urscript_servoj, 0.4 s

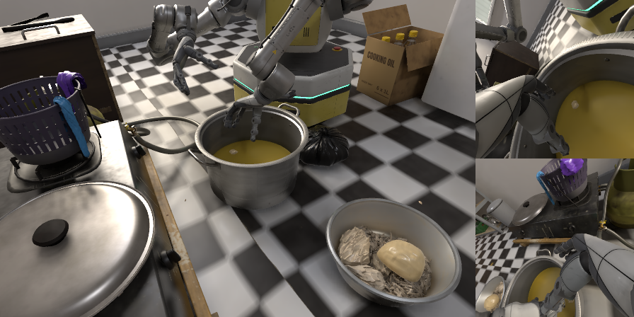R joints 22 58 2 126 -120 81 -68, 558 -238 366, 38 78 -50, 69 -60 -41, 104, tips 9 -10 133, 25 112 135, 7 113 135, -11 113 131. L joints 115 16 -131 83 -152 -29 -136, 571 -99 184, 28 -19 -94, 57 82 0, 101, tips 9 7 134, 25 -110 136, 6 -112 135, -11 -112 131. Torso joints 7. Camera 1409 136 742, -75 -24 -61, -26 96 -5
servoj([0.3909, 1.0077, 0.0416, 2.2052, -2.0961, 1.4096, -1.1896]) # right
rq_move(0) # right
set_thumb([0.009, -0.010, 0.133]) # right
set_index([0.025, 0.112, 0.135]) # right
set_middle([0.007, 0.113, 0.135]) # right
set_ring([-0.011, 0.113, 0.131]) # right
servoj([2.0123, 0.2841, -2.2813, 1.4532, -2.6487, -0.5040, -2.3746]) # left
rq_move(6) # left
set_thumb([0.009, 0.007, 0.134]) # left
set_index([0.025, -0.110, 0.136]) # left
set_middle([0.006, -0.112, 0.135]) # left
set_ring([-0.011, -0.112, 0.131]) # left
set_torso([0.007])

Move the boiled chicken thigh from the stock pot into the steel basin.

servoj([1.9174, 0.2232, -2.2664, 1.3963, -2.6619, -0.4516, -2.4006]) # left
rq_move(50) # left
set_thumb([0.011, -0.002, 0.134]) # left
set_index([0.025, -0.100, 0.136]) # left
set_middle([0.006, -0.101, 0.135]) # left
set_ring([-0.011, -0.101, 0.131]) # left
